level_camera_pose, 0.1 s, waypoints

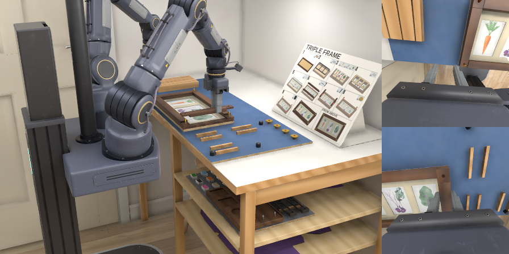R 80 576 1651, 0 100 0, 39 0 -92, 27. L -178 532 1985, 0 100 0, 39 0 -92, 39. Camera 653, -1 37 93, 100 3 0
R520644663500600500539500408027 L455633746500600500539500408039

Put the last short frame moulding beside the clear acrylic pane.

R520646663500600500538500408000 L455633746500600500538500408039
